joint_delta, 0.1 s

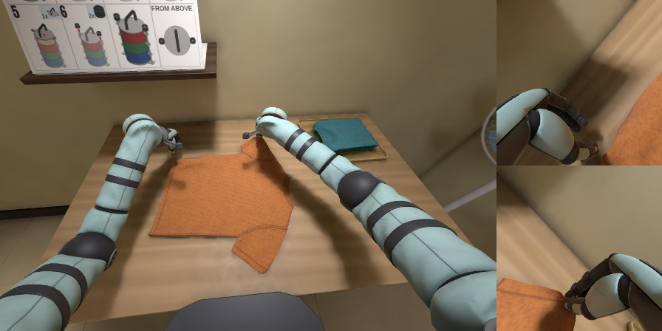R joints 65 21 -40 59 37 -67 63, 712 -107 829, 17 0 -99, 99 0 17, 0, tips 14 33 105, 18 41 105, 4 40 106. L joints 46 19 -8 83 43 -91 42, 644 201 841, 4 0 -100, -100 7 -4, 22, tips 13 -22 104, 18 -57 105, 3 -58 105. Torso joints 216. Base. Head -5 42. Camera 159 -7 1332, 62 -7 -78, -9 -100 1

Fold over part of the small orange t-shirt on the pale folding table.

Rt500512496i499494497m500495497 L510500501487507498493493t501493498i500505499m500503499 B500500500
